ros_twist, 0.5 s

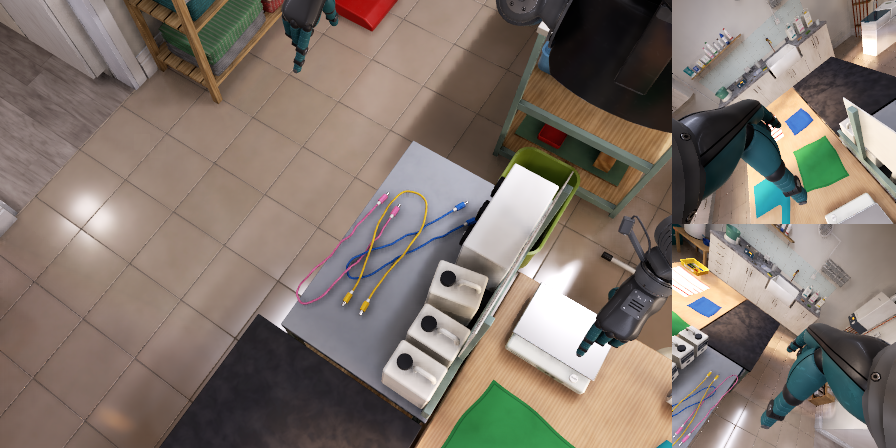R 391 -501 794, 0 0 -100, 100 0 0, 72, tips 15 -12 123, 16 105 124, 6 44 74, -10 40 66. L 514 151 581, 2 0 -100, -100 8 -2, 72, tips 15 12 123, 16 -106 124, 6 -43 75, -10 -40 66. Base. Camera 939 -57 1638, -30 -25 -92, -54 84 -5

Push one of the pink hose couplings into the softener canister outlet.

right_twist: {linear: {x: 0.000, y: 0.000, z: 0.000}, angular: {x: 0.00, y: 0.00, z: 0.00}}
right_gripper: {position: 0.072}
right_thumb: {thumb_x: 0.000, thumb_y: 0.000, thumb_z: 0.000}
right_index: {index_x: 0.000, index_y: 0.000, index_z: 0.000}
right_middle: {middle_x: 0.000, middle_y: 0.000, middle_z: 0.000}
right_ring: {ring_x: 0.000, ring_y: 0.000, ring_z: 0.000}
left_twist: {linear: {x: 0.000, y: 0.000, z: 0.000}, angular: {x: 0.00, y: 0.00, z: 0.00}}
left_gripper: {position: 0.072}
left_thumb: {thumb_x: 0.000, thumb_y: 0.000, thumb_z: 0.000}
left_index: {index_x: 0.000, index_y: 0.000, index_z: 0.000}
left_middle: {middle_x: 0.000, middle_y: 0.000, middle_z: 0.000}
left_ring: {ring_x: 0.000, ring_y: 0.000, ring_z: 0.000}
cmd_vel: {linear: {x: -0.008, y: -0.208}, angular: {z: 0.192}}
